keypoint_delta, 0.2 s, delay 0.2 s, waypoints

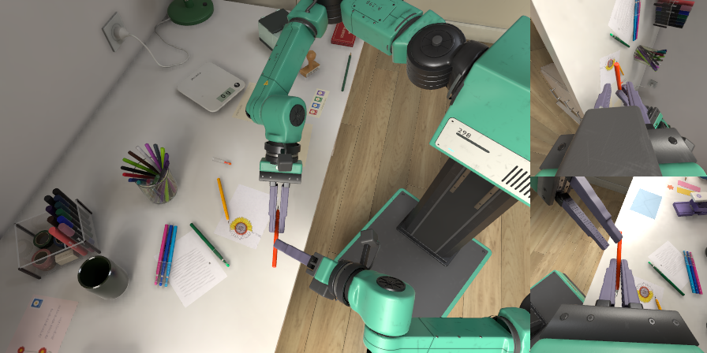R -11 682 293, -9 71 -69, -99 -4 9, 8. L 8 676 243, -64 52 57, -61 -79 4, 28. Camera 800, -4 86 52, 100 5 0

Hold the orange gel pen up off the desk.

R500500500493500501508500499 L481517519499500499499500499
